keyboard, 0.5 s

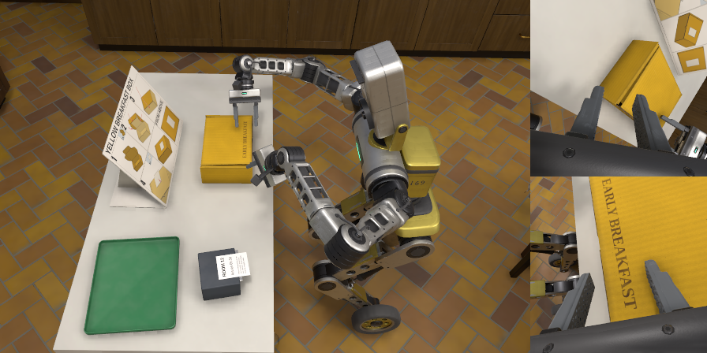R -47 1178 1227, 6 74 -67, -100 8 0, 58. L -17 1091 924, -49 77 40, -41 -61 68, 33. Base. Camera 1287, 1 77 64, 100 -2 0

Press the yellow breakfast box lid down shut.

R> d1 f2 w1 l1 x1 L> d7 f34 s106 i15 q17 l2
